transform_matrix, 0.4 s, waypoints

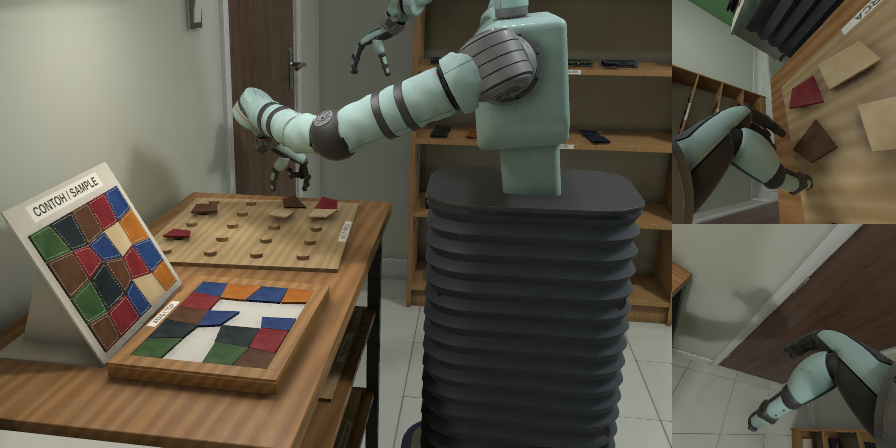R 361 -377 274, 0 0 -100, 91 -42 0, 81, tips 13 -10 103, 18 89 104, 3 90 105. L 493 -57 52, 19 -17 -97, 85 51 8, 40, tips 13 -4 105, 13 -75 106, 5 -37 62. Base. Camera 88 1537 486, 18 -94 -30, -98 -18 0
right matrix: 0.421 0.907 0.002 0.361 0.907 -0.421 0.003 -0.377 0.004 0.001 -1.000 0.274; gripper: 0.081; thumb: 0.013 -0.010 0.103; index: 0.018 0.089 0.104; middle: 0.003 0.090 0.105
left matrix: -0.482 0.855 0.192 0.493 0.842 0.512 -0.167 -0.057 -0.241 0.081 -0.967 0.052; gripper: 0.040; thumb: 0.013 -0.004 0.105; index: 0.013 -0.075 0.106; middle: 0.005 -0.037 0.062
base: 0.000 0.000 0.000

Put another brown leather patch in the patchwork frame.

right matrix: 0.421 0.907 0.002 0.361 0.907 -0.421 0.003 -0.377 0.003 0.000 -1.000 0.274
left matrix: -0.482 0.855 0.192 0.492 0.842 0.513 -0.167 -0.054 -0.241 0.081 -0.967 0.048; thumb: 0.013 -0.003 0.105
